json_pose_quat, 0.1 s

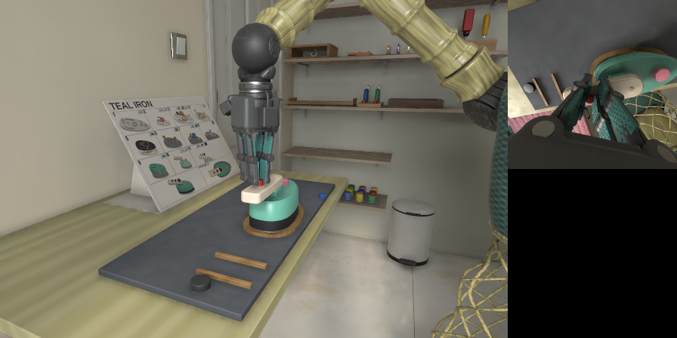R 759 -20 140, 1 3 -100, -88 -47 -2, 13. Camera 831 581 306, -11 -96 -25, -99 12 0
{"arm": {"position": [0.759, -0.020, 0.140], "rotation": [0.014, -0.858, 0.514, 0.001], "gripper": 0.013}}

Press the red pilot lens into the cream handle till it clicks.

{"arm": {"position": [0.754, -0.029, 0.125], "rotation": [0.000, -0.859, 0.511, 0.000], "gripper": 0.007}}
